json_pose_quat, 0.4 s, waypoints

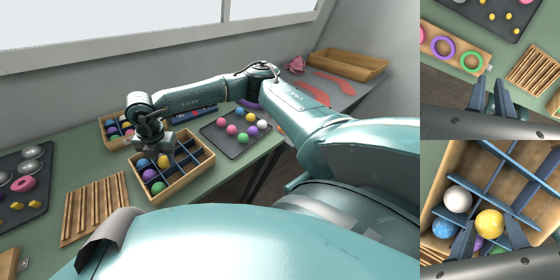R 403 -34 59, -1 -1 -100, -56 -83 1, 44. L 370 379 224, 0 0 -100, 33 -94 0, 15. Base. Head -29 48. Camera 98 -39 455, 58 -33 -74, -49 -87 0
{"right": {"position": [0.403, -0.034, 0.059], "rotation": [0.004, 0.956, -0.293, -0.001], "gripper": 0.044}, "left": {"position": [0.370, 0.379, 0.224], "rotation": [0.000, -0.986, -0.168, 0.001], "gripper": 0.015}, "base": [0.000, 0.000, 0.000], "head": [-0.514, 0.837]}

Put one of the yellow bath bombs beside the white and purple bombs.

{"right": {"position": [0.403, -0.034, 0.058], "gripper": 0.059}, "head": [-0.512, 0.837]}
